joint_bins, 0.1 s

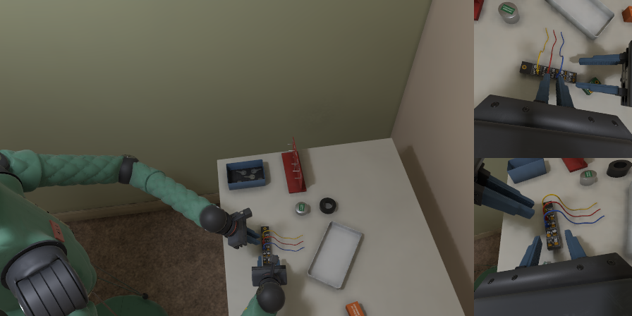R joints -11 35 9 118 -106 64 -44, 626 -376 52, 53 63 -57, 76 -65 0, 46. L joints 44 6 -73 104 -160 79 42, 640 -300 78, 48 -39 -79, -64 -77 -1, 14. Torso joints 729. Camera 243 -839 1426, 34 50 -79, 75 -65 -9

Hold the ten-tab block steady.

128 128 128 128 128 128 128 107 128 128 127 128 128 128 128 32 128
